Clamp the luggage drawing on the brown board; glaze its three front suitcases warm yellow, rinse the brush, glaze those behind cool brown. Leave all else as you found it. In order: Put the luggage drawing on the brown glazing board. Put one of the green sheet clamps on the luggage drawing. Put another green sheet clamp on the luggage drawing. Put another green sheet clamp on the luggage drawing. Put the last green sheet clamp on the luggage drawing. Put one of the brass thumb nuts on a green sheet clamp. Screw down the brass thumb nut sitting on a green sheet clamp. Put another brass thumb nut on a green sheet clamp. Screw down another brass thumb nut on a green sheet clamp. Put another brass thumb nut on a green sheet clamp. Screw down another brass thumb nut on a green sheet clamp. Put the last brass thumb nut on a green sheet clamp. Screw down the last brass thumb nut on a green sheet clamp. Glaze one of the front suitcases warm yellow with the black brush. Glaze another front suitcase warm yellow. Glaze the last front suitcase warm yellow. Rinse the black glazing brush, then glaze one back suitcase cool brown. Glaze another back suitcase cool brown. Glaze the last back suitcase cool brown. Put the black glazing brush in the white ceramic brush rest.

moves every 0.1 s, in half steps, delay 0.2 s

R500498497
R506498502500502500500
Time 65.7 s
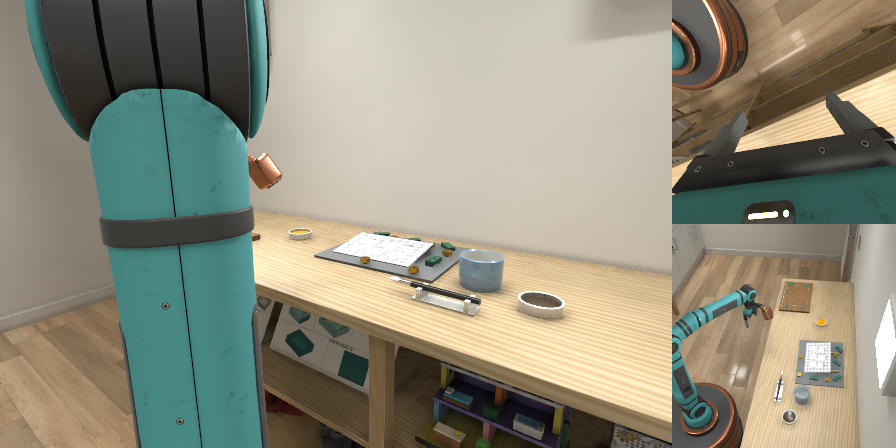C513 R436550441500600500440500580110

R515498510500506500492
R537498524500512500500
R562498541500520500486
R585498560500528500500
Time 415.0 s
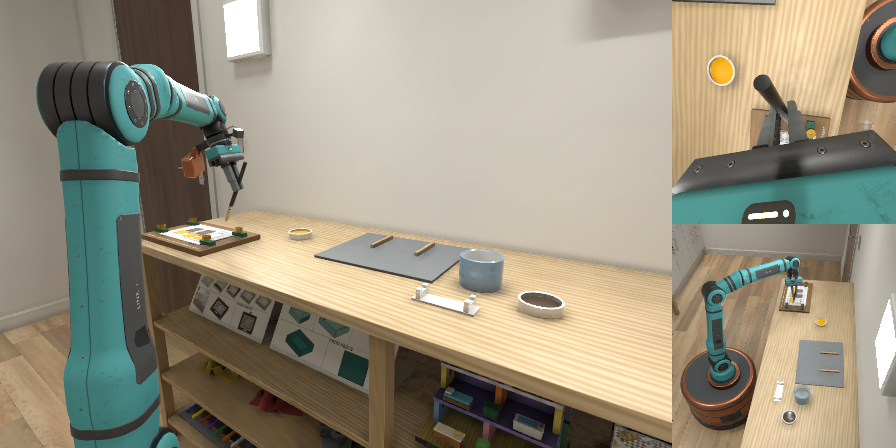C513 R429539528533594488467500406012

R440550537
R464538520
R484522508
hold
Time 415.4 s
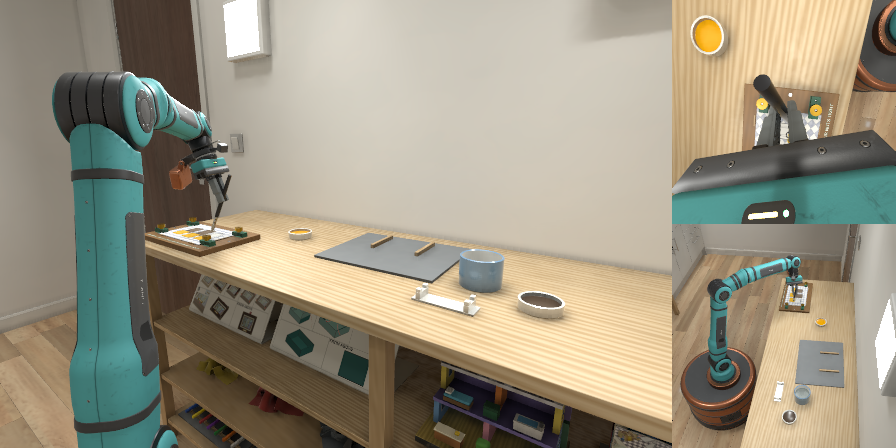C513 R415550537533594488467500406012

hold
hold
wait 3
R502498494
hold
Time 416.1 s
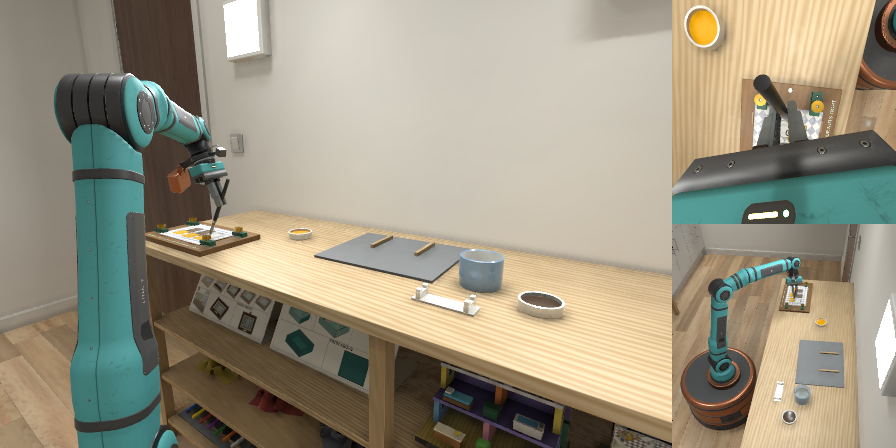C513 R414551537532594488467500406012

hold
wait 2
R498504499
R498510499
R498514499
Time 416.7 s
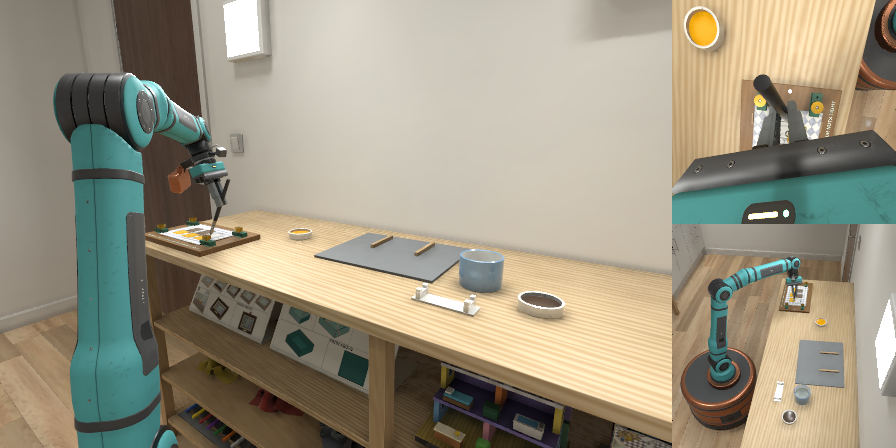C513 R415551537532594488467500406012

R500510497
R503504500
R506500505
R510498513
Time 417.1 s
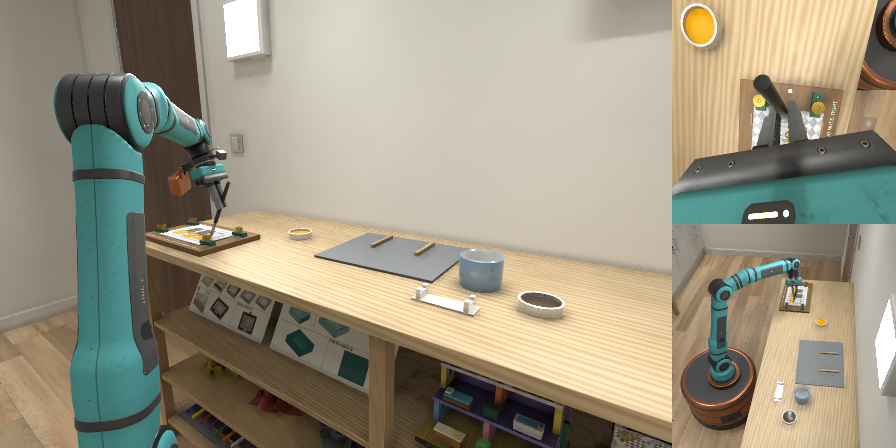C513 R415554537532594488467500406012

R510498520
R514496524
R517496524
R521496525
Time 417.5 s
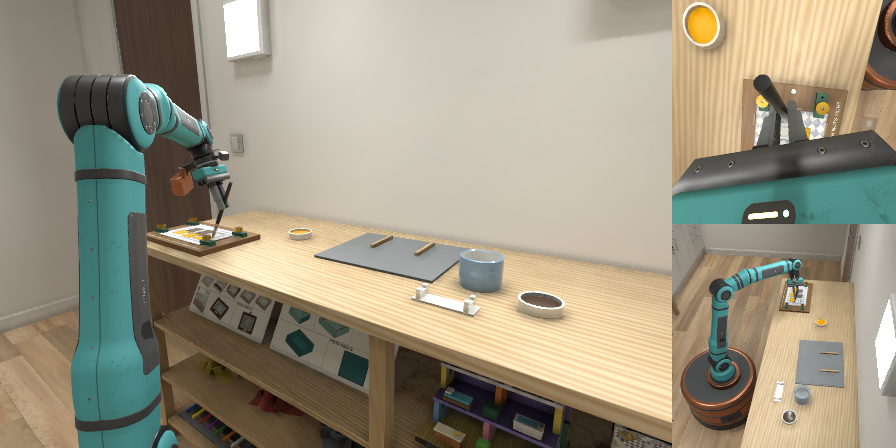C513 R416554540532594488467500406012

R521498525
R523498523
R519496518
R504496514
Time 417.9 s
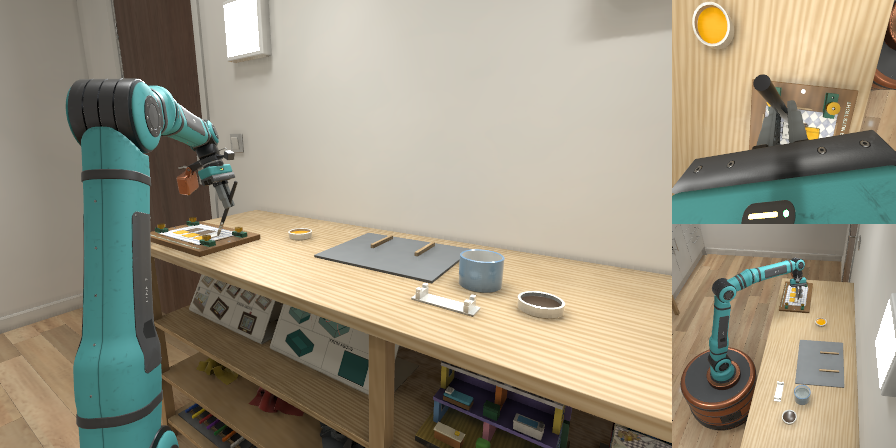C513 R419554544532594488467500406012

R487496513
R474498517
R468498521
R470498522
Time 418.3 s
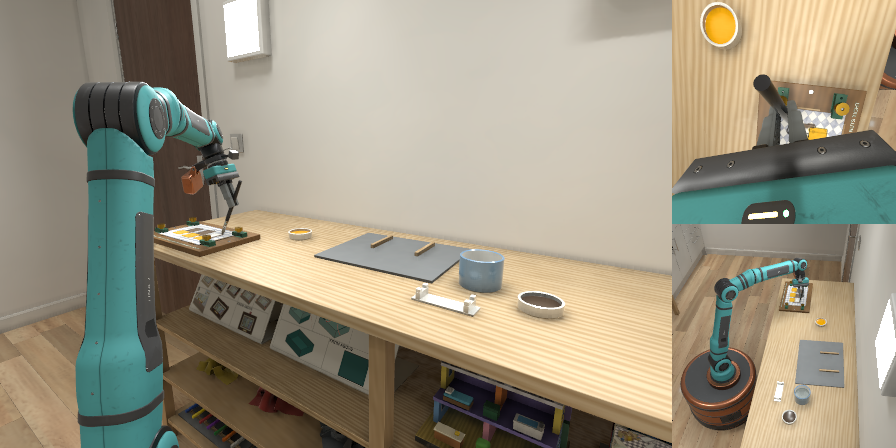C513 R420554547532594488467500406012

R475496519
R481496505
R486496492
R486496479
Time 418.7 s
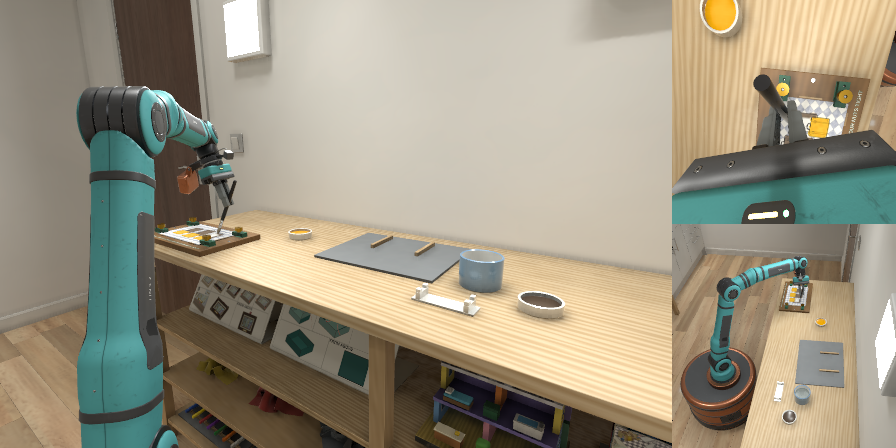C513 R415554551532594488467500406012

R483496474
R481496472
R478498473
R481498475
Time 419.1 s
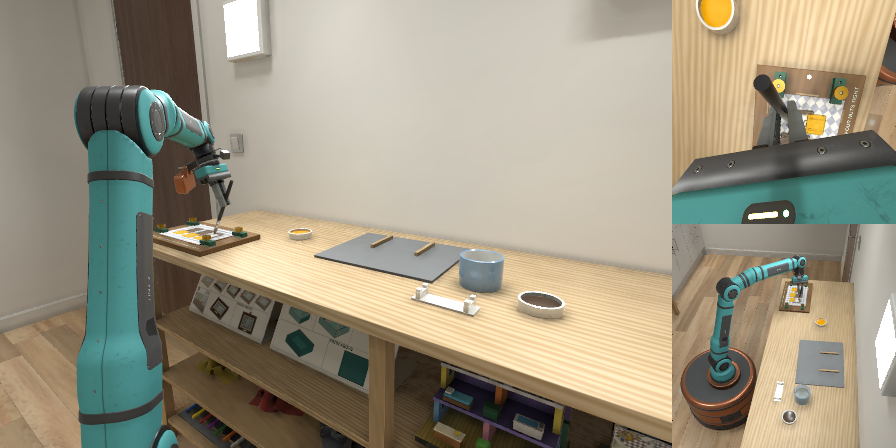C513 R413554548532594489467500406012

R483496479
R495496483
R508498483
R520498480
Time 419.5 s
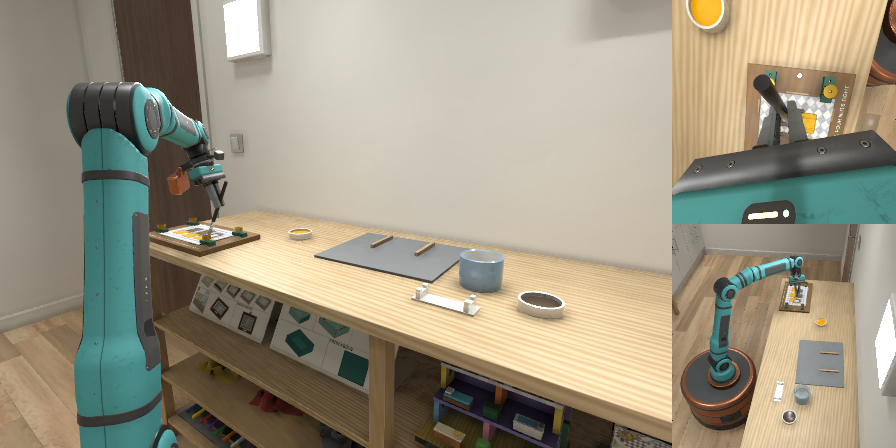C513 R410554545532594489467500406012

R526498477
R526496477
R522496479
R513496493
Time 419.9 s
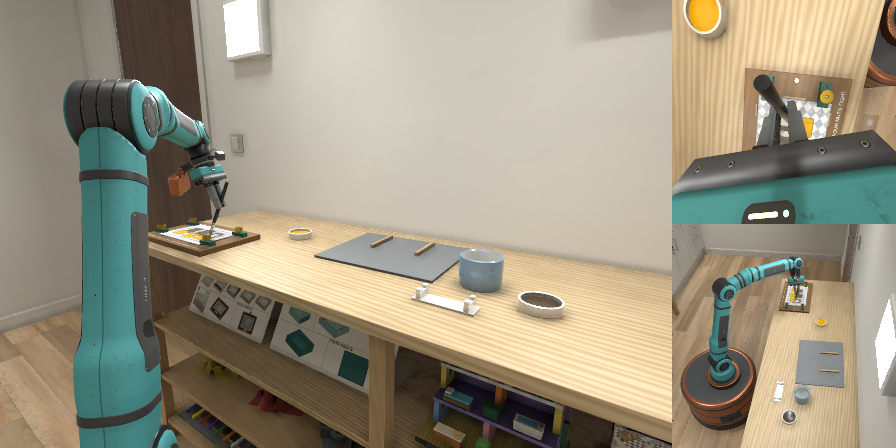C513 R412554543532594488467500406012

R506496505
R504496514
R508498516
R513498516
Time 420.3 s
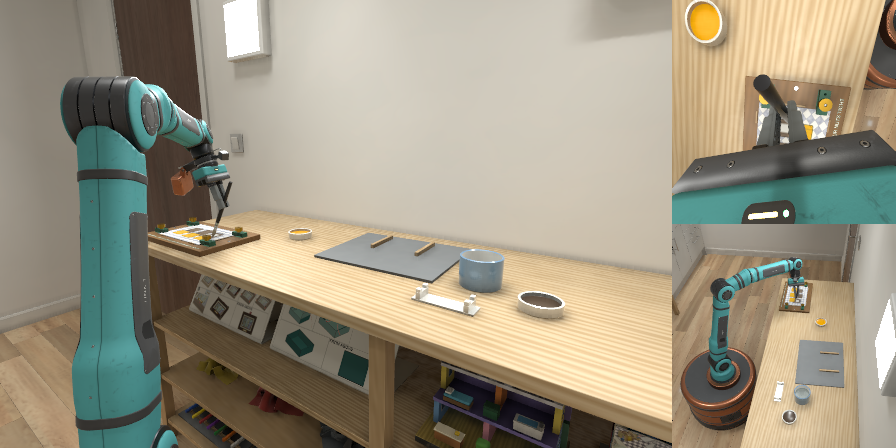C513 R415554541532594489467500406012

R516498518
R519496518
R516496518
R505496517
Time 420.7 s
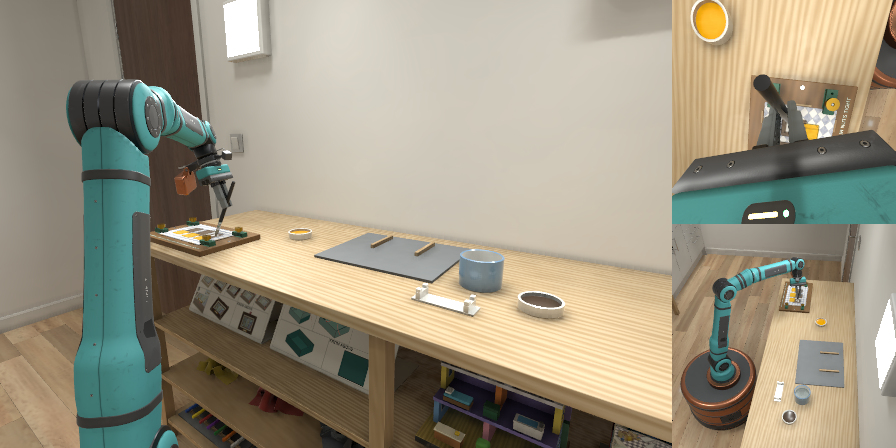C513 R417554544532594488467500406012

R489498514
R482498504
R483496489
R486496479
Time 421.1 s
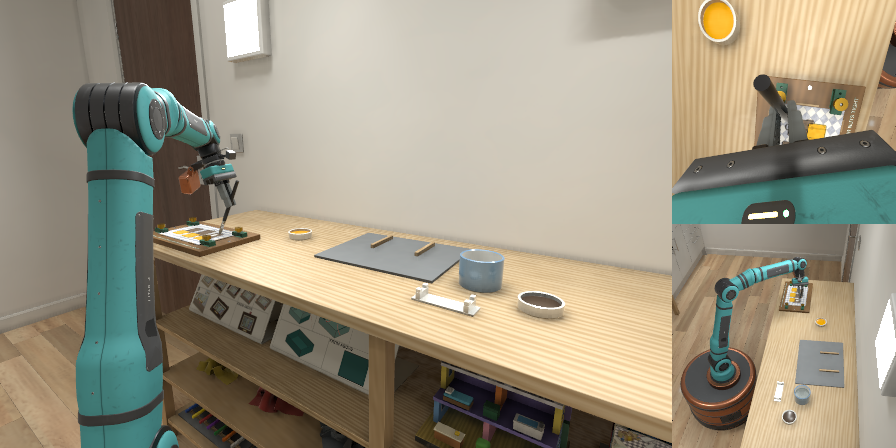C513 R418554548532594488467500406012

R484496475
R484498475
R483498476
R481496488
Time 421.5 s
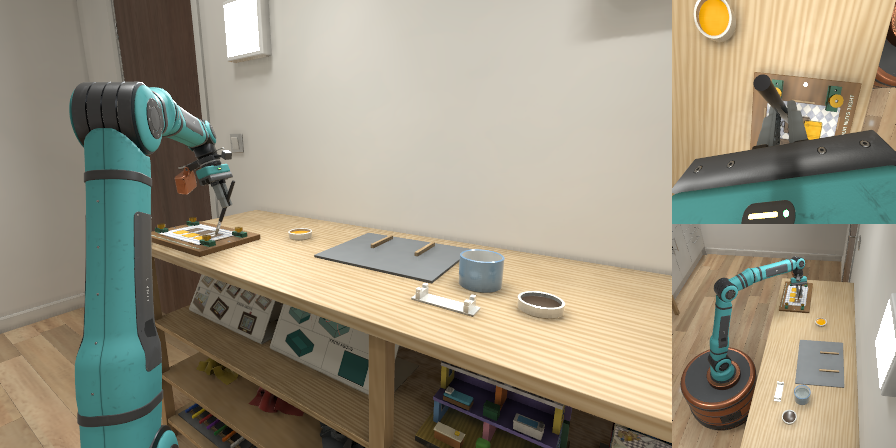C513 R415554545532594489467500406012

R480496502
R490496513
R503498515
R513496516
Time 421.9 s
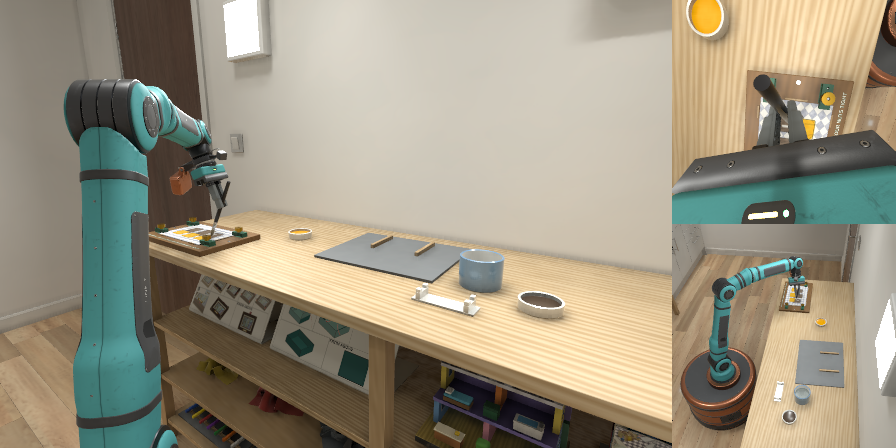C513 R412554544532594489467500406012

R518498516
R516498518
R515496517
R508490509
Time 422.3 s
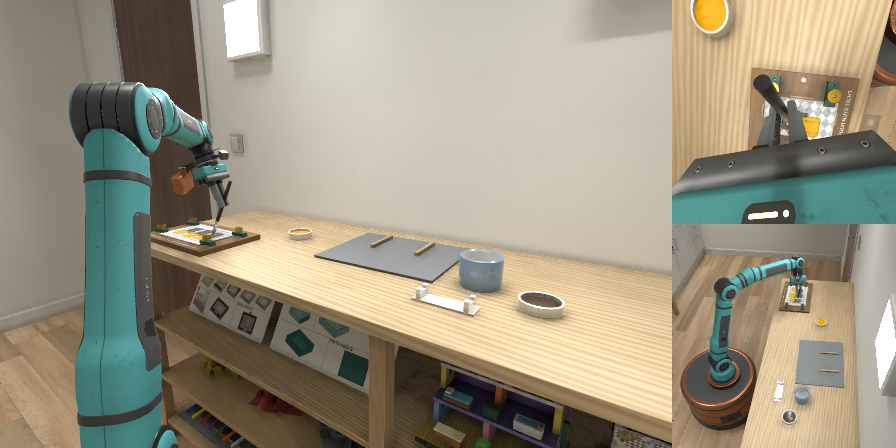C513 R414554547532594488467500406012

R503484502
R501484498
hold
hold
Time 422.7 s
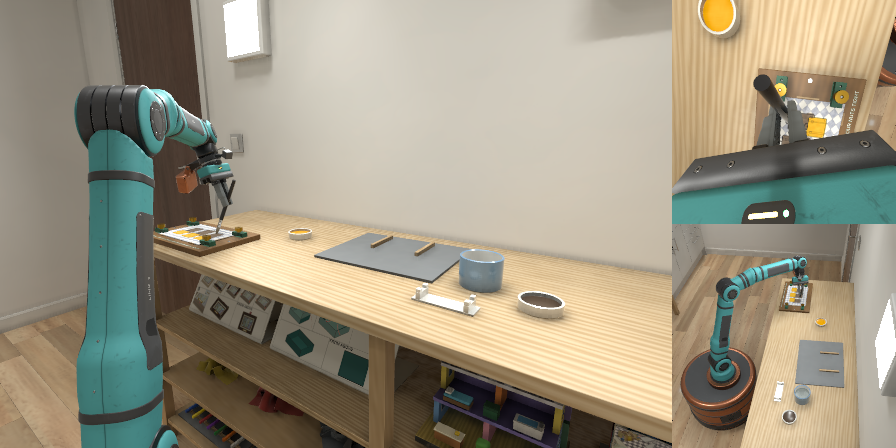C513 R416553549532594488467500406012

hold
R500484497
R503472492
R520462485
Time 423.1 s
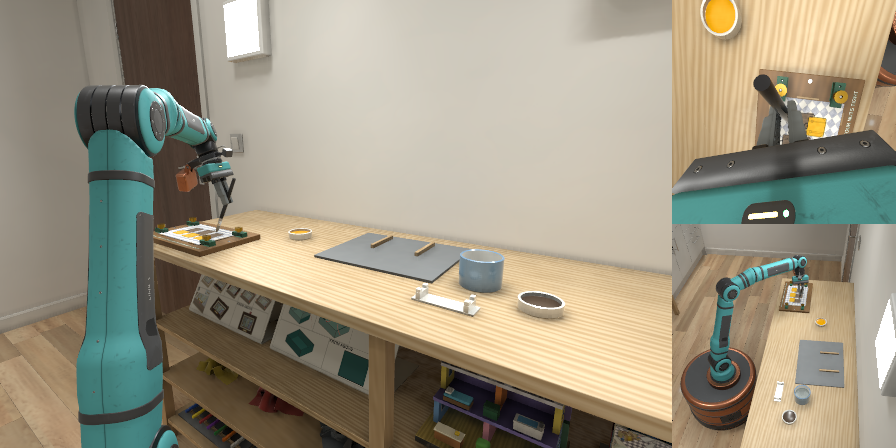C513 R416552549532594488467500406012

R539462473
R570464456
R594468442
R610472431
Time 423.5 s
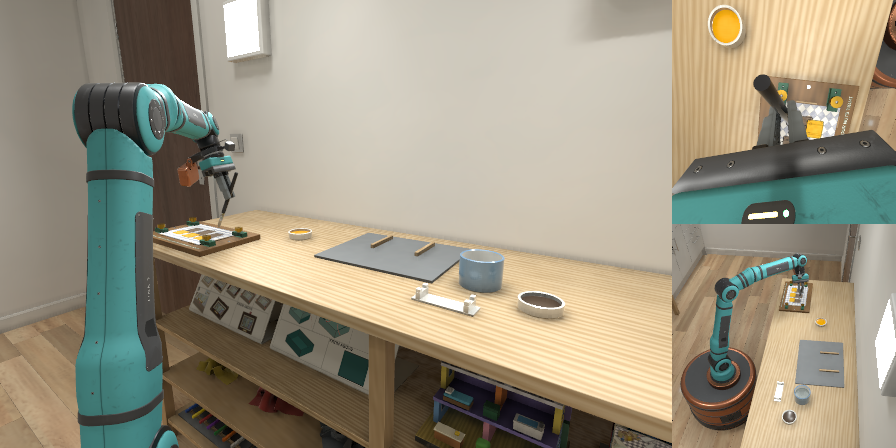C513 R420547547532594489467500406012

R618474425
R621478425
R621482425
R622484426
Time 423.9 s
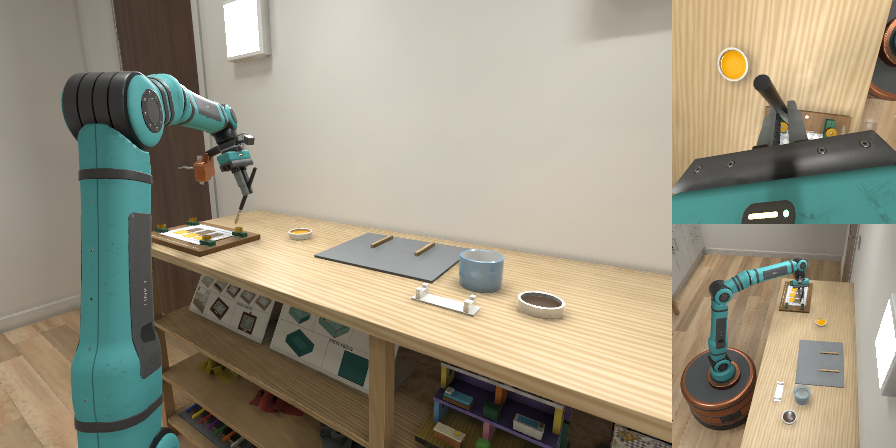C513 R440542534532594489467500406012

R622486426
R623486424
R622488423
R622488423
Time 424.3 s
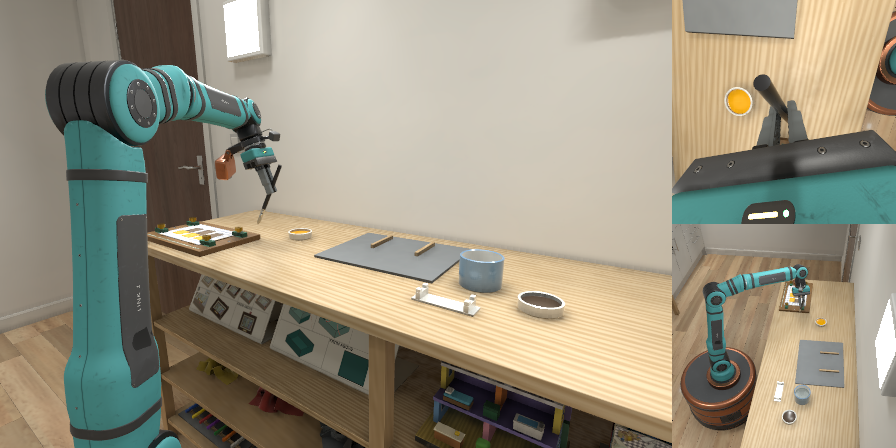C513 R461540522532594489467500406012

R621488425
R621486425
R622488426
R623488424
